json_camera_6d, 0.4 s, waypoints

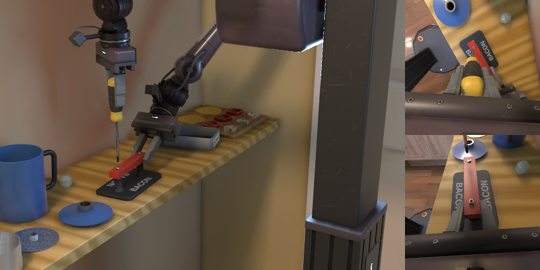R -150 54 1633, -35 77 -53, -91 -15 39, 25. L -190 -80 1479, -1 94 33, -50 -29 82, 28. Base. Camera 1500, 1 -94 -33
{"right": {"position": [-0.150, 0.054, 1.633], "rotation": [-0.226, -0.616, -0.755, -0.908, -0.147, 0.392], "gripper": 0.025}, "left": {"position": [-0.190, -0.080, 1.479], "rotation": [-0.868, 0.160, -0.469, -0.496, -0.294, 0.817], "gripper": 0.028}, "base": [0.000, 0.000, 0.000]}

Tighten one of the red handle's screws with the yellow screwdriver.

{"right": {"position": [-0.150, 0.053, 1.632], "rotation": [-0.226, -0.616, -0.754, -0.908, -0.146, 0.392], "gripper": 0.001}, "left": {"position": [-0.191, -0.081, 1.481], "rotation": [-0.153, 0.327, -0.932, -0.988, -0.057, 0.142], "gripper": 0.000}, "base": [0.000, 0.000, 0.000]}
